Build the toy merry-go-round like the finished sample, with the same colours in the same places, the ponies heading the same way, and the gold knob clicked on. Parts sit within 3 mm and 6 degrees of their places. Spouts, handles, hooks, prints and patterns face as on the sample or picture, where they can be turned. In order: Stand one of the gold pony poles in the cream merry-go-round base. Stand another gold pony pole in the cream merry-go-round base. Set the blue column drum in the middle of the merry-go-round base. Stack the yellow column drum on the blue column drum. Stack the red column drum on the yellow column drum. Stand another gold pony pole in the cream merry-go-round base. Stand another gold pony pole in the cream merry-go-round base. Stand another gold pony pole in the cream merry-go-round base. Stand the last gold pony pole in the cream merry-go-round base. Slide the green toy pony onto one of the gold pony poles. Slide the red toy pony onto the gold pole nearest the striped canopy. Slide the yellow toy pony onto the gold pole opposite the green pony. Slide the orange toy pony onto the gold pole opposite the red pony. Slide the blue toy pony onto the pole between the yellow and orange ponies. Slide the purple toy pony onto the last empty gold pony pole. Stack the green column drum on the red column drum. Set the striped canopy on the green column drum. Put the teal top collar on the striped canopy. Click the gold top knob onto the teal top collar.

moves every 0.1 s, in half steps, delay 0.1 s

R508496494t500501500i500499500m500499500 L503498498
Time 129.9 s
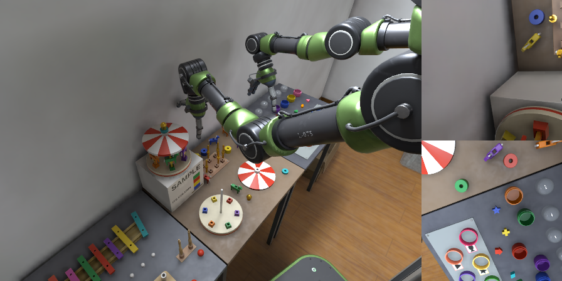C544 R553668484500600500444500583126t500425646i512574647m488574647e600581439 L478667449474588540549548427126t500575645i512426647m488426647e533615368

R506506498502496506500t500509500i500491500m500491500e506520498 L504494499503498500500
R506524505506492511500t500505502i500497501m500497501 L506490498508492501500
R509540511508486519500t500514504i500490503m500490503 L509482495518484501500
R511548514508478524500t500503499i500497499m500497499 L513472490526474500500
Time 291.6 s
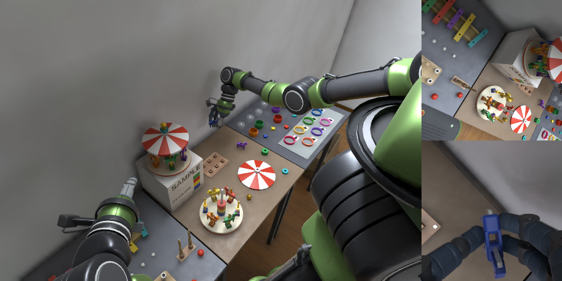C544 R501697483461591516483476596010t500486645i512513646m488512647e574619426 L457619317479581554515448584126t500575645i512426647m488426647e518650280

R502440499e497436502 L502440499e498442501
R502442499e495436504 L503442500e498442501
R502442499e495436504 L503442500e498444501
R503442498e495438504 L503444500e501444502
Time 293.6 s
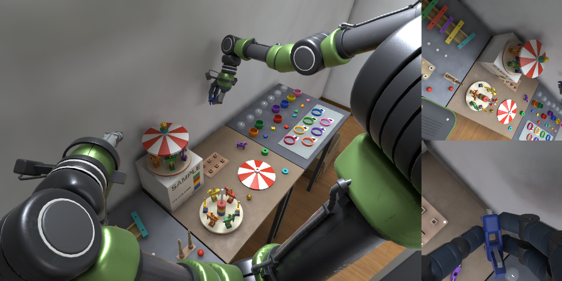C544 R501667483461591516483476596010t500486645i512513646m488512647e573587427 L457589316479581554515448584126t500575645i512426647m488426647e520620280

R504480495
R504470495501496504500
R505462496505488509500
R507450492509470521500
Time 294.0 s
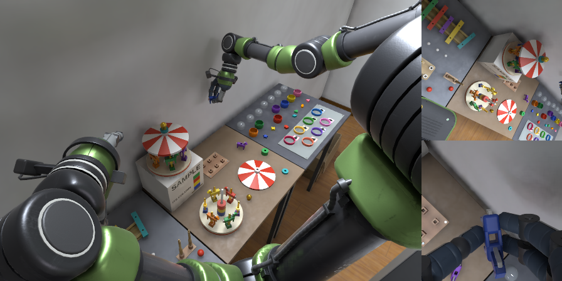C544 R501664483460590516483475595010t500486645i512513646m488512647e574589425 L457589316479581554515448584126t500575645i512426647m488426647e520620280

R507442487515454532500
R509442475520440542500
R509448465525430549500
R509462453529424554500
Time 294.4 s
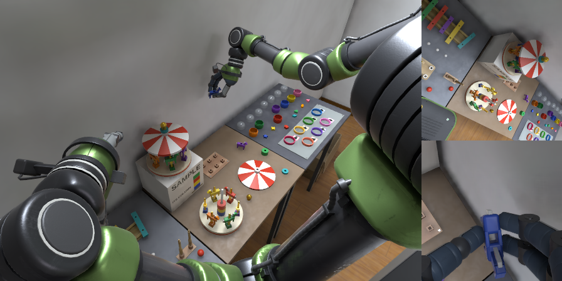C544 R501656481442581511466463586010t500486645i512513646m488512647e579596422 L457589316479581554515448584126t500575645i512426647m488426647e520619280

R510476444532422554500
R508490435534422554500
R508500428536424553500
R507508424539424551500
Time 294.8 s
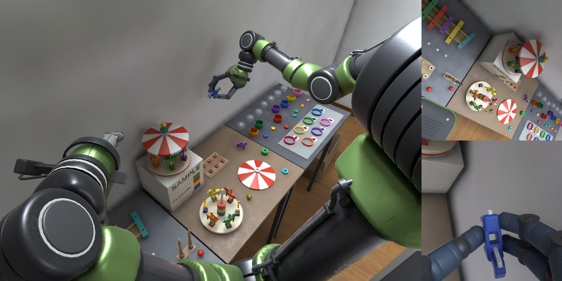C544 R502652472420560494449438559010t500486645i512513646m488512647e587604416 L457589316479581554515448584126t500575645i512426647m488426647e520619280

R506516419544424550500
R505524415547424547500
R503530412548424546500
R501534410550424542500
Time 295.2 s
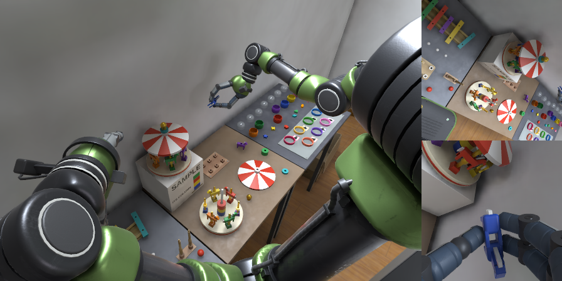C544 R502654459414542471452415521010t500486645i512513646m488512647e592610409 L457589316479581554515448584126t500575645i512426647m488426647e520619280

R499538407553424540500t500511496i500490496m500489496
R498542406557424534500
R496546404559424530500
R494548404561424526500
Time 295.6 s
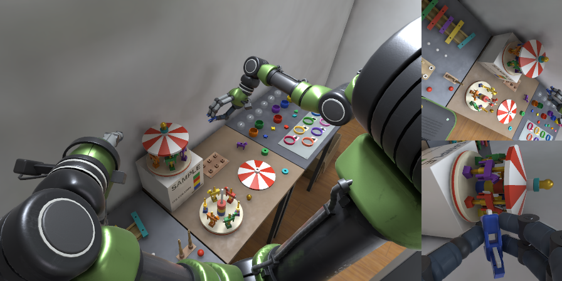C544 R501661442425537445474407473010t500486645i512513646m488512646e594614401 L457589316479581554515448584126t500575645i512426647m488426647e520619280

R492550402562426525500
R491552403564426521500
R488552403563426517500
R488554403565424513500
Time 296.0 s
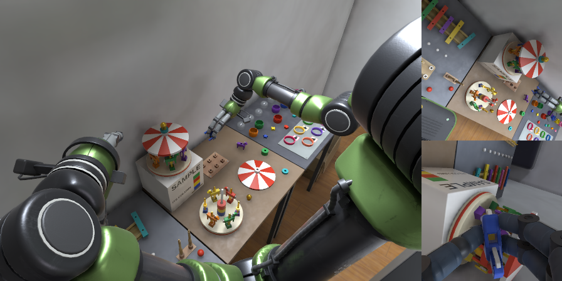C544 R500670426445550433503421438010t500486645i512513646m488512646e594617394 L457589316479581554515448584126t500575645i512426647m488426647e520619280

R486554404565424508500
R486556407565424505500
R486554410565426503500
R484552411566426500500
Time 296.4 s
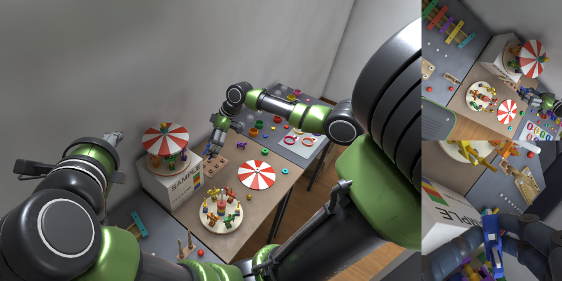C544 R498678413467569436532444423010t500486645i512513646m488512646e593618388 L456589316479581554515448584126t500575645i512426647m488426647e520619281

R485552413565424495500
R485552415565424493500
R484552421563424489500
R485550425563424487500
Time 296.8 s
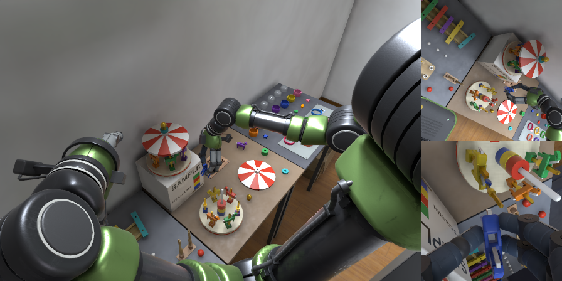C544 R496688399496591460566472430010t500486645i512513646m488512646e590618380 L456589316479581554515448584126t500575645i512426647m488426647e520619281

R486548430562424485500
R488546436562424482500
R490542442561424481500
R493538452557426479500
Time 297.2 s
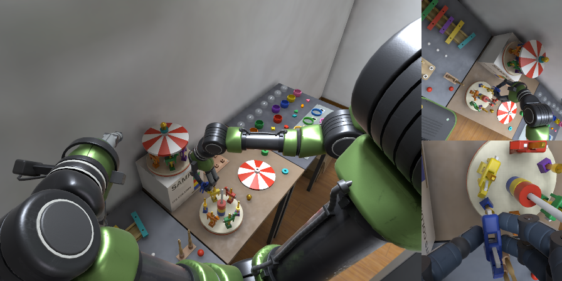C544 R494695390513599490586484451010t500486645i512513646m488512646e586617375 L456589316479581554515448584126t500575645i512426647m488426647e520619281

R496532462552430480500
R498524474542442483500
R501516484532454485500
R501508492521472491500 L504498502
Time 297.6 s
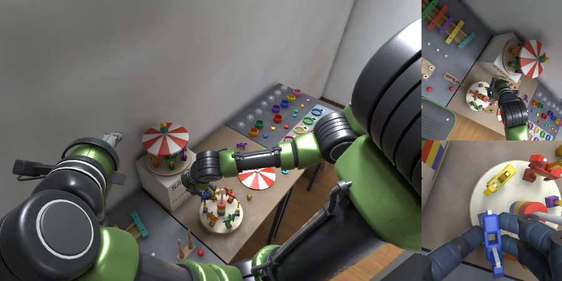C544 R493701385522594526597482483010t500486645i512513646m488512646e579614368 L456589316479581555515448584126t500575645i512426647m488426647e520619281

R503504498
R502500499504494499500
hold
hold
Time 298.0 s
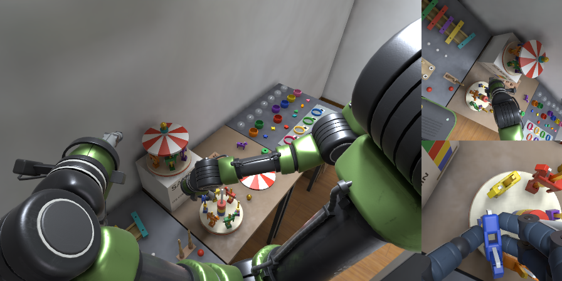C544 R493701385522592532598481489010t500486645i512513646m488512646e578614367 L456589316479581555515448584126t500575645i512426647m488426647e520619281

hold
R506504501500498503500
R510508503498498504500
R510514503499498506500
R510514503
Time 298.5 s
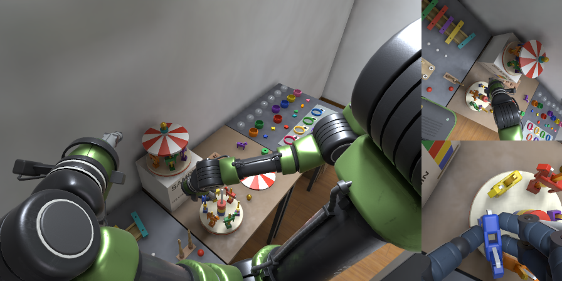C544 R493702385520593532598483490010t500486645i512513646m488512646e580615368 L456589316479581555515448584126t500575645i512426647m488426647e520619281

R507514502
R504512502
R503508500
hold
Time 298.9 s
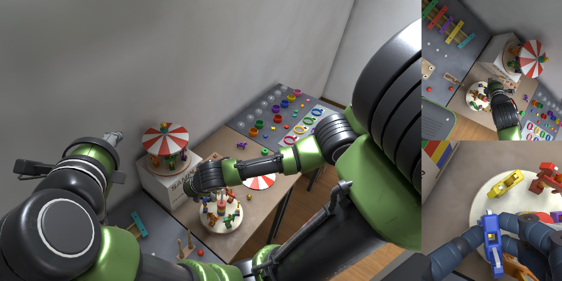C544 R494705385519593532598483490010t500486645i512513646m488512646e580615368 L456589316479581555515448584126t500575645i512426647m488426647e520619281

hold
hold
R503510500t500513495i500492497
R503520500
R503528500
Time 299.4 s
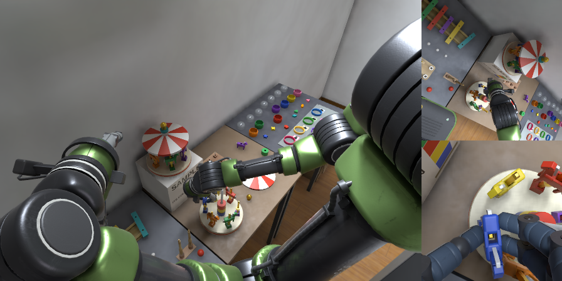C544 R494705385519593532598484490010t500486645i512513646m488512646e580615368 L456589316479581555515448584126t500575645i512426647m488426647e520619281

R502530499
R502530499497498500500
R502528499
R503522500
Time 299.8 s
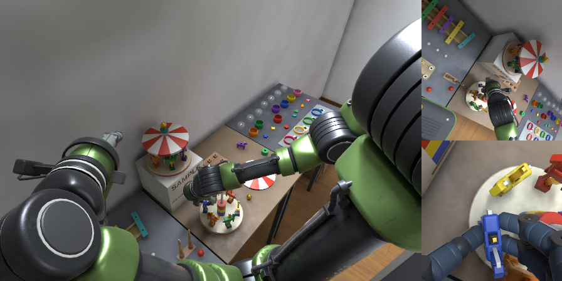C544 R494711385519593532598483490010t500486645i512513646m488512647e575612368 L456589316479581555515448584126t500575645i512426647m488426647e520619281

R503516500
R504512499
R503508500
R503506500
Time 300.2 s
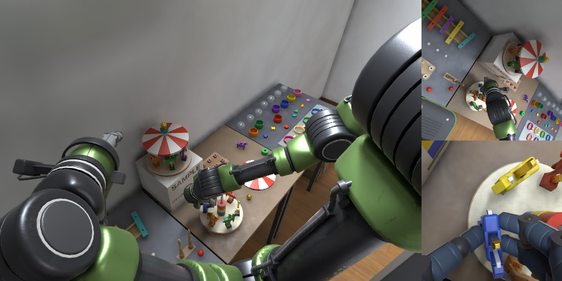C544 R494713385519593532598483491010t500486645i512513646m488512647e573611368 L456589316479581555515448584126t500575645i512426647m488426647e520619281

R503504500
hold
R503502500
hold
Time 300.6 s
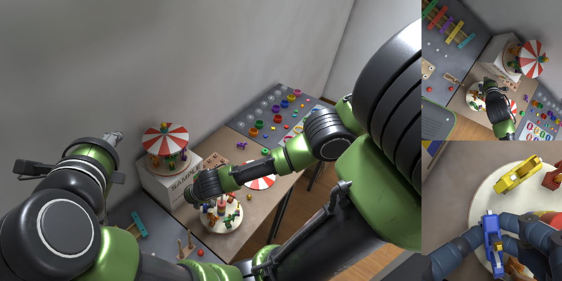C544 R494714385519593532598483491010t500486645i512513646m488512647e572610368 L456589316479581555515448584126t500575645i512426647m488426647e520619281

hold
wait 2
Rt500506498i500495499m500495498
Rt500499500i500499500m500499500
Rt500498500i500502500m500501500
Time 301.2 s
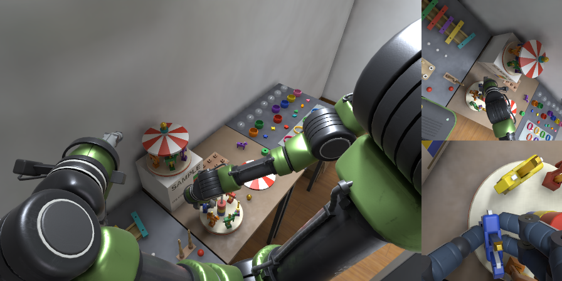C544 R494714385519593532598483491010t500486645i512513646m488512647e572610368 L456589316479581555515448584126t500575645i512426647m488426647e520619281

Rt500497500i500503500m500503500
Rt500497500i500504500m500504500
Rt500497500
Rm500504500
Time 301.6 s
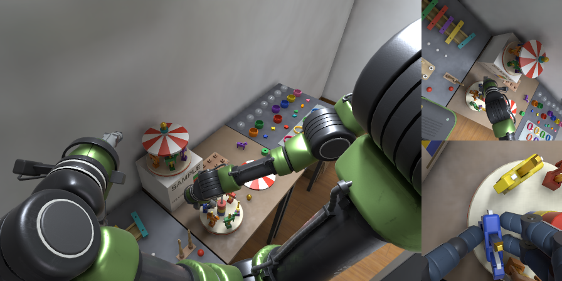C544 R494715385519593532598483491015t500483645i512516647m488515647e572610368 L456589316479581555515448584126t500575645i512426647m488426647e520619281

hold
R503492500t500499500i500501500
R503480500
R503462500
R504444499
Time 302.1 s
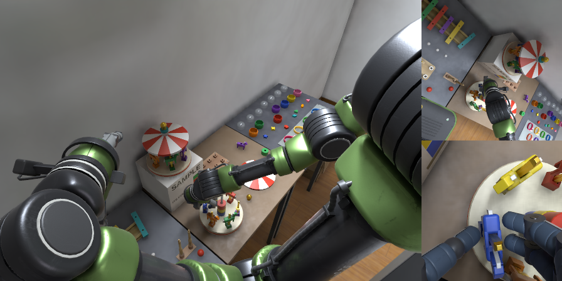C544 R494714385519593531598483491021t500481645i512518647m488519647e572611368 L456589316479581555515448584126t500575645i512426647m488426647e520619281

R504426502500506503500
R505412504498514507500
R509404518495528514500
R514402535493542521500
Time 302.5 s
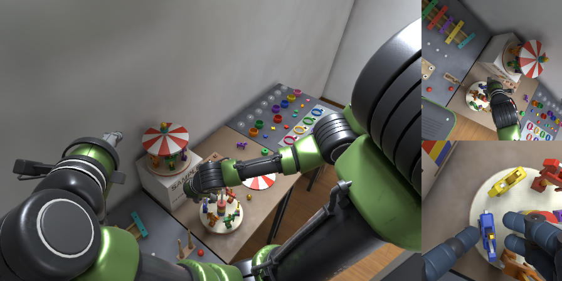C544 R494704385518593531598484488021t500480645i512519647m488519647e581615368 L456589316479581555515448584126t500575645i512426647m488426647e520619281

R523410563489556529500
R534422593487566535500
R546442621483572541500
R555462640483576543500
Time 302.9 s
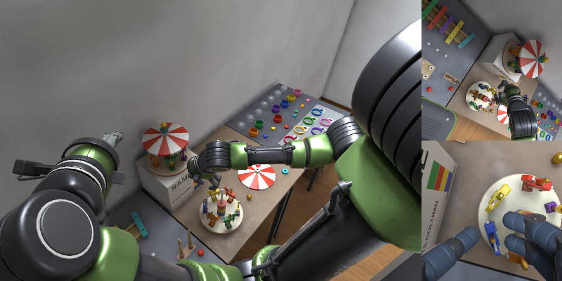C544 R497689395511597520591498459021t500480645i512519647m488519647e594620371 L456589316479581555515448584126t500575645i512426647m488426647e520619281

R562482649483574543500
R566500651483572543500
R570516648485570542500
R571528647483568541500
